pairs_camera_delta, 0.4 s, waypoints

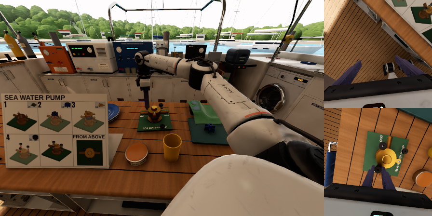R -90 -22 658, 0 84 54, 11 54 -84, 25. L -468 241 155, 0 84 54, 69 -39 61, 128. Base. Head -46 33. Camera 446, 0 -84 -54

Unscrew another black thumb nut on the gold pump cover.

R: position x=-1 y=+0 z=+1 rotation rx=-0.1 ry=-43.8 rz=-28.0 grip=-25 | L: position x=+0 y=-1 z=+1 | base forward=+0 left=+0 turn_left=+0.0
